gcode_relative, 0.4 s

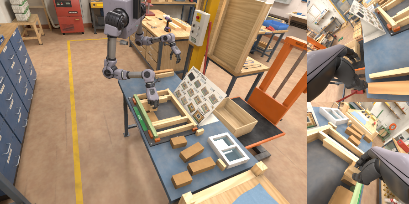R 394 -398 117, 0 0 -100, 63 -78 -1, 14, tips 16 32 124, 22 61 126, 5 61 125, -12 43 56, -28 40 50. L 398 292 159, 0 0 -100, -87 50 0, 71, tips 15 -3 124, 24 -90 125, 5 -90 125, -11 -40 66, -27 -37 60. Base. Camera 588 -1279 894, -17 75 -64, 96 28 8

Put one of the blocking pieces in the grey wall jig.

T1 G91 G1 X0.0 Y0.0 Z0.0 A0.0 B0.0 C0.0 S0.2
M100 (base) -14.2 20.5 -1.4
